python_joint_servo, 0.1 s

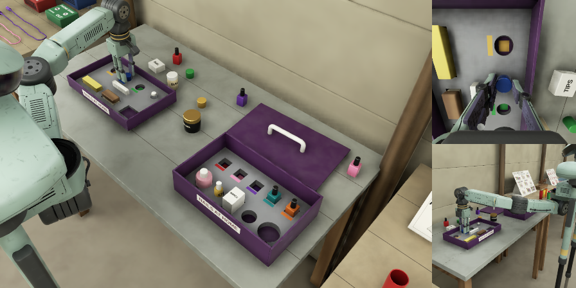R joints -76 100 90 61 82 95 101, 685 458 45, 0 0 -100, 100 6 0, 30. Torso joints 572. Base. Camera 96 -632 914, 48 51 -71, 73 -68 1
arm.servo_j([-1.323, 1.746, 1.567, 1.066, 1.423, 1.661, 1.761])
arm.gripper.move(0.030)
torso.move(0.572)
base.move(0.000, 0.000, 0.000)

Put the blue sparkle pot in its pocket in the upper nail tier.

arm.servo_j([-1.324, 1.746, 1.566, 1.070, 1.423, 1.661, 1.766])
arm.gripper.move(0.041)
